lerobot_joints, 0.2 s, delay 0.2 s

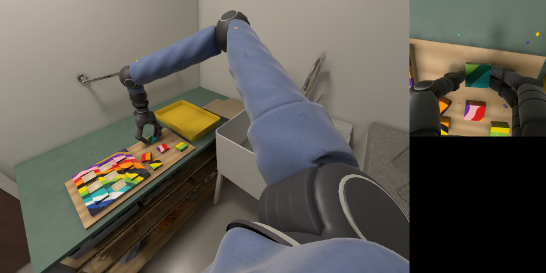R joints 112 37 -125 96 -66 15 -132, 817 -274 40, 0 0 -100, 17 -99 0, 45, tips 0 -34 176, 15 34 178, -15 34 178. Torso joints 550. Head -42 40. Camera 120 -62 615, 57 -51 -65, -67 -74 0
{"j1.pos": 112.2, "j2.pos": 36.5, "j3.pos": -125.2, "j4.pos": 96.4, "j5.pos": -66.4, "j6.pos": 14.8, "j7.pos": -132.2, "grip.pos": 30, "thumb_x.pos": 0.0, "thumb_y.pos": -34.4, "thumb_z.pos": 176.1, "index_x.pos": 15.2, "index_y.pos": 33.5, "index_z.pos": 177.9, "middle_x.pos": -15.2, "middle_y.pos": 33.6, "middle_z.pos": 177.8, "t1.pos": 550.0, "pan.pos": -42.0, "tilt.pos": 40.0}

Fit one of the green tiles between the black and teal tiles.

{"j1.pos": 113.8, "j2.pos": 36.4, "j3.pos": -123.2, "j4.pos": 98.1, "j5.pos": -69.3, "j6.pos": 16.0, "j7.pos": -124.8, "grip.pos": 20, "thumb_x.pos": 0.0, "thumb_y.pos": -24.7, "thumb_z.pos": 174.3, "index_x.pos": 15.2, "index_y.pos": 26.1, "index_z.pos": 176.2, "middle_x.pos": -15.2, "middle_y.pos": 26.1, "middle_z.pos": 176.1, "t1.pos": 550.1, "pan.pos": -41.9, "tilt.pos": 40.0}
